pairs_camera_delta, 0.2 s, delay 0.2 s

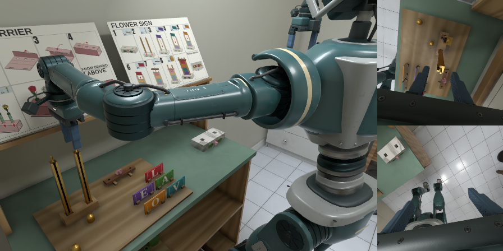R 446 -301 950, -1 88 47, 89 -20 40, 110. L -332 45 681, -2 89 46, -74 -32 59, 44. Base. Camera 639, 1 -88 -47

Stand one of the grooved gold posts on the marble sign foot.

R: position x=+0 y=+0 z=+0 | L: position x=+0 y=+11 z=+9 rotation rx=+0.0 ry=+0.1 rz=+0.3
